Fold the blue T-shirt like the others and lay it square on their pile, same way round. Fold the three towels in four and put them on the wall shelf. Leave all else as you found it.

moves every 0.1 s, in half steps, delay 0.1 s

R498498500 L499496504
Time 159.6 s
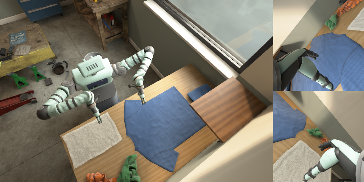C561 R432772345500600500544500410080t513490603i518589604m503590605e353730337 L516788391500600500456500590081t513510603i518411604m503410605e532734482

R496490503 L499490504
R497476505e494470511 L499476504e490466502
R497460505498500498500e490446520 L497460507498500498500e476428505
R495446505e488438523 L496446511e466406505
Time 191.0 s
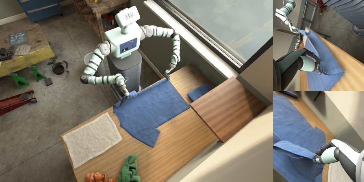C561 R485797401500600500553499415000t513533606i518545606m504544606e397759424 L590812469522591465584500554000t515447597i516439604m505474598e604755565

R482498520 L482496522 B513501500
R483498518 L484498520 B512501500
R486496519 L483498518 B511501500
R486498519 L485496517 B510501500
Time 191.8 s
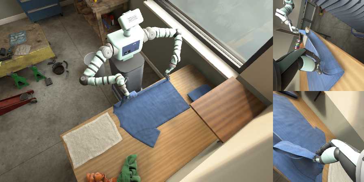C561 R485797401500600500553499415000t513533606i518545606m504544606e397757419 L590812469522591466584500554000t515447597i516439604m505474598e609752564

R492498510 L492496510 B506500500
R493496507 L493498507 B504500500
R493496506 L493496506 B503500500
L495496505
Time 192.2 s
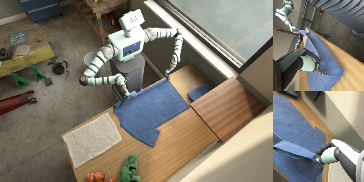C561 R485797401500600500553500415000t513533606i518545606m504544606e397756418 L590812468521591466584500554000t515447597i516439604m505474598e611751563

R499498504
hold
hold
hold
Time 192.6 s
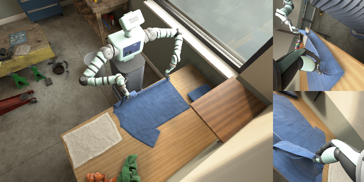C561 R485797401500600500553500415000t513533606i518545606m504544606e397756418 L590812469522591466584500554000t515447597i516439604m505474598e611751563

hold
hold
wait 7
R507506486502500502500 L505500493507500505500
R517514472507500505500 L510504481517500511500
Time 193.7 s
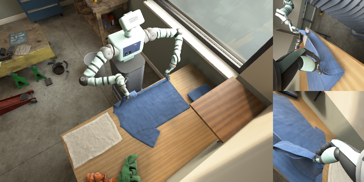C561 R485797401500600500553500415000t513533606i518545606m504544606e397756418 L590812469522591466584500554000t515447597i516439604m505474598e611751563

R521518465509500506500 L514506477521500512500
R521518463509500506500 L514506477521500512500
R521516465507500505500 L514504479519500512500
R520516467507500505500 L512504481519500512500
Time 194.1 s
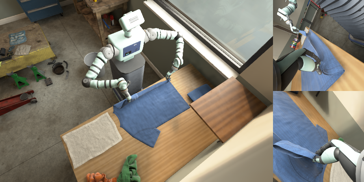C561 R489801394496600507553508416000t513533606i518545606m504544605e403759415 L592814464513597479584500554000t515447597i516439604m505474598e612754554

R517522472507500505500 L510506481519500512500
R515526472507500505500 L509510484519500512500
R515528472509500506500 L509512484521500512500
R515530474509500506500 L511512483521500512500
